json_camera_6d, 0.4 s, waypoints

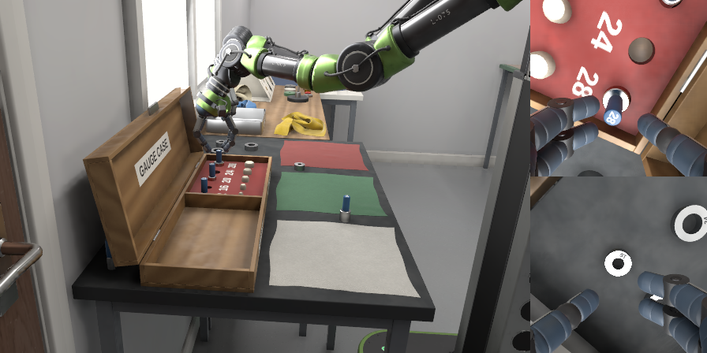R -139 -197 1469, -3 93 36, 78 24 -58, 30, tips 0 -24 146, 12 23 147, -12 23 147. L -130 -81 1253, 3 92 39, -96 14 -25, 29, tips 0 24 145, 12 -23 146, -12 -23 146. Base. Camera 464, 3 -93 -36
{"right": {"position": [-0.139, -0.197, 1.469], "rotation": [0.625, -0.265, 0.735, 0.780, 0.243, -0.576], "gripper": 0.030, "thumb": [0.000, -0.024, 0.146], "index": [0.012, 0.023, 0.147], "middle": [-0.012, 0.023, 0.147]}, "left": {"position": [-0.130, -0.081, 1.253], "rotation": [0.285, 0.361, -0.888, -0.958, 0.138, -0.252], "gripper": 0.029, "thumb": [0.000, 0.024, 0.145], "index": [0.012, -0.023, 0.146], "middle": [-0.012, -0.023, 0.146]}, "base": [0.000, 0.000, 0.000]}

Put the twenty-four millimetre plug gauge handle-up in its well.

{"right": {"position": [-0.139, -0.197, 1.469], "rotation": [0.625, -0.265, 0.734, 0.780, 0.244, -0.576], "gripper": 0.029, "thumb": [0.000, -0.024, 0.146], "index": [0.012, 0.023, 0.147], "middle": [-0.012, 0.023, 0.147]}, "left": {"position": [-0.109, -0.108, 1.224], "rotation": [0.285, 0.362, -0.888, -0.958, 0.136, -0.252], "gripper": 0.030, "thumb": [0.000, 0.024, 0.145], "index": [0.012, -0.024, 0.147], "middle": [-0.012, -0.023, 0.146]}, "base": [0.000, 0.000, 0.000]}
